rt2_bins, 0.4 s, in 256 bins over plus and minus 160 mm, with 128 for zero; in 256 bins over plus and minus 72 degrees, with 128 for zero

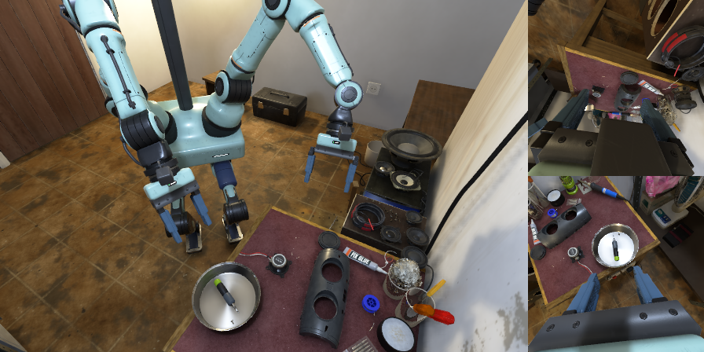R 444 -23 154, 53 23 -81, 40 -92 0, 60. L 380 331 136, 43 -32 -84, 60 80 0, 94. Camera 823 35 624, -71 20 -67, 27 96 -1

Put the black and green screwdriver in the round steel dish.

0 126 127 129 128 128 128 91 128 128 128 128 128 128 0
